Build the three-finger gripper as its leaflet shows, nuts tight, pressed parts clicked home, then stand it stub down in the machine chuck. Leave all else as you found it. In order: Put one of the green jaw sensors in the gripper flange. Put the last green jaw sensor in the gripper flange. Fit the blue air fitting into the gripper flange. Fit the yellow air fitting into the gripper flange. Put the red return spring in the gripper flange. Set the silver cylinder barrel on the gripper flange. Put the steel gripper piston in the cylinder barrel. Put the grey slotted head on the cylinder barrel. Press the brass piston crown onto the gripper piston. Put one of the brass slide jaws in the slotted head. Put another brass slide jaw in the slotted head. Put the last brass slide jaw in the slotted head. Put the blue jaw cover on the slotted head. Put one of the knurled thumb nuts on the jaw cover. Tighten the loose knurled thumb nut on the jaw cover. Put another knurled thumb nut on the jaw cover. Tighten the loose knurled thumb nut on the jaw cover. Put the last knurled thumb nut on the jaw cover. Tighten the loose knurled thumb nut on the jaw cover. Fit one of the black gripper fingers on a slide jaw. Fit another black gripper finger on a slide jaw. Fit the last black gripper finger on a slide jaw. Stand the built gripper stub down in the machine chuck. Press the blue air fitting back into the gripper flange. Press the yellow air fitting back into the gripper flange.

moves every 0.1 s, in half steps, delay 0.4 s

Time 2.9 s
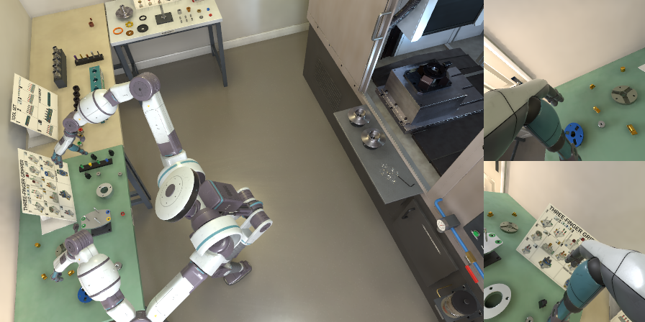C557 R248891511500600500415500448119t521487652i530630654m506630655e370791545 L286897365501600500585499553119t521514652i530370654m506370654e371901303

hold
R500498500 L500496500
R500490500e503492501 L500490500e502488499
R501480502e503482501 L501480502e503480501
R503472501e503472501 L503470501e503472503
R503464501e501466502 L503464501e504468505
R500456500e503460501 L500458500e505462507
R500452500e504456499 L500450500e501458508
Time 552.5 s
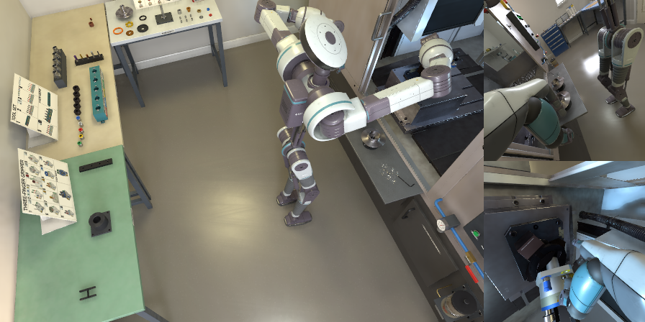C557 R768868654588548497470559575081t526544616i538680616m503609653e697789536 L627902681500600501465500594019t522469653i522415655m509445593e515821718

Rm495507500
Rm501501502
Rt501500500m504497503
R500500500t502500500
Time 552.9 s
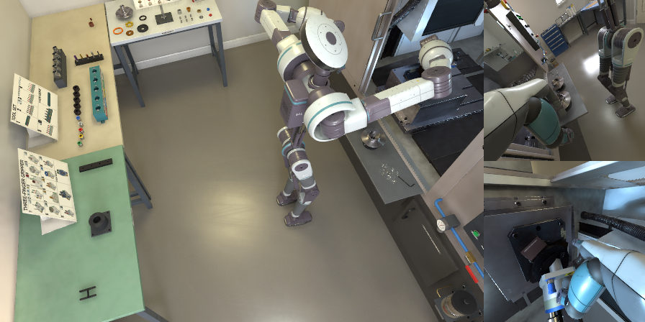C557 R768869652587548497470559575080t528543616i538680616m506608652e698789536 L628901681500600501466499594019t522469653i522415655m509445593e515821718

R498498501
R496494501t502500500
R489486500
R482474499t500501500
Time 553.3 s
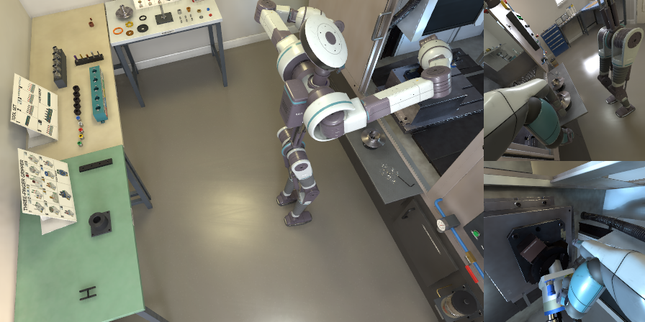C557 R768870653587548496470559575084t529543616i538680616m503614653e698790536 L627901681500600501465499594019t522469653i522415655m509445593e515821718

R478466498t499500500
R480462497m501500500e494468491
R483464494501500502500t499500500e495470487
R490468491504500505500e500478478
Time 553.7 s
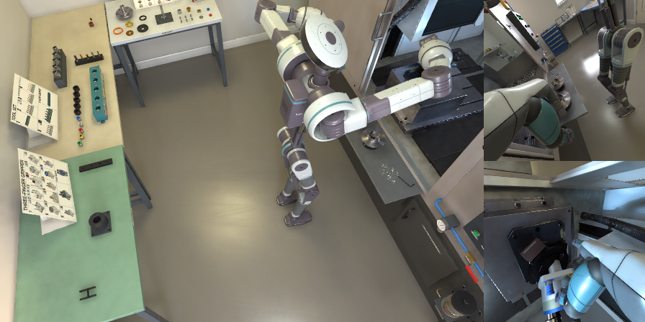C557 R767869653587549497470559575083t531543616i538680616m504612654e698789536 L627902681500600501465499594019t522469653i522415655m509445593e515821718

R499472487512502508500m501499501
R505484485519502516500
R507488486525504520500
R510488487527504519500
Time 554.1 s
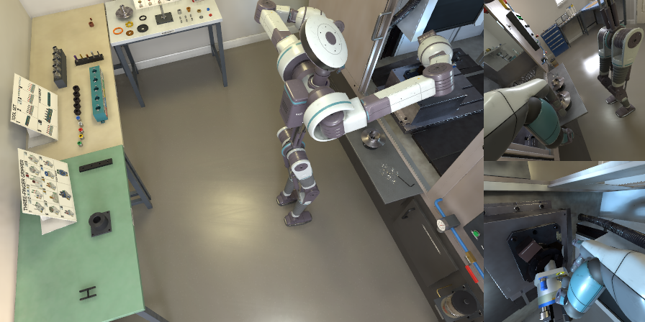C557 R762862652587549497470559575083t530543616i538680616m505612654e697783533 L627901681500600501465500594019t522469653i522415655m509445593e515821718

R510492487527504519500
R508492488528504521500e512528450
R509494490528502521500e512532450
R511490489527502519500
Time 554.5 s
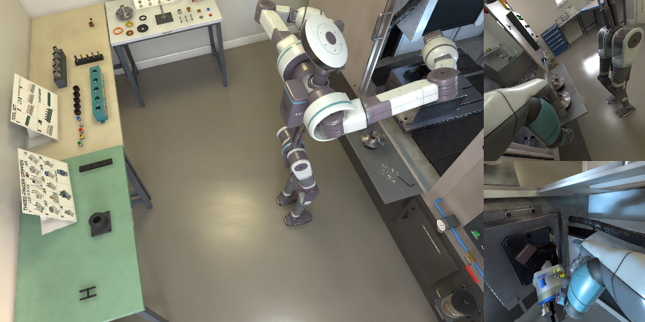C557 R762857650582557502466546582082t529544616i538680616m506611655e699784524 L627901681500600501465500594019t522469653i522415655m509445593e515821718

R512498487527504519500
R512494487529504519500
R511496485530504520500
R511498485530502520500
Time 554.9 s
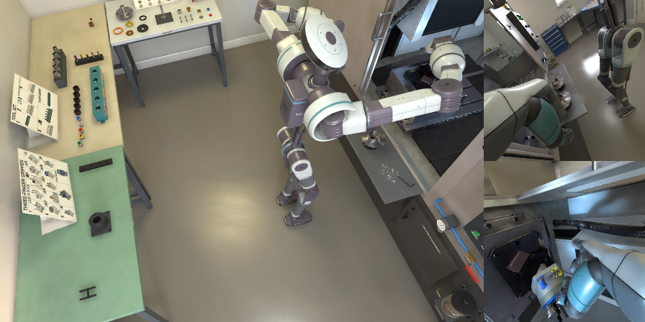C557 R764856648573567512463523590082t529544616i538680616m506611655e702790514 L627901681501600501465500594019t522469653i522415655m509445593e515821718

R512498487529502519500e503554460
R512498487529504519500
R511496489526504517500
R508504488524504516500
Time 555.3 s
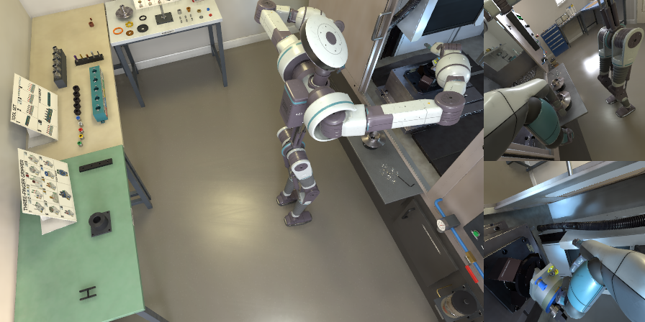C557 R765855646563574525465499594082t529544616i538680616m506611655e704799504 L627901681501600501465500594019t522469653i522415655m509445593e515821718

R507502491520502511500
R504500494514500507500
R501500497508500503500
hold
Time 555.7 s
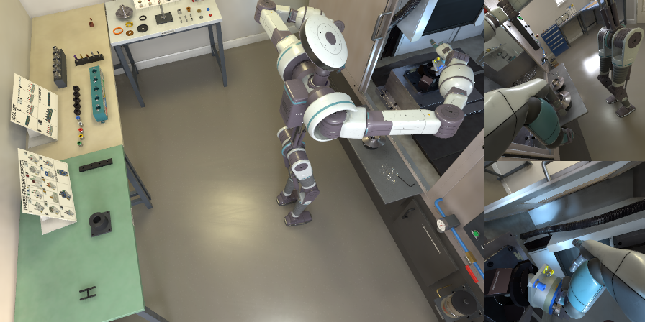C557 R767854644553576538469475592082t529544616i538680616m506611655e704811496 L627901681500600501465499594019t522469653i522415655m509445593e515821718

hold
hold
hold
Rt500500502i499498503m500501500
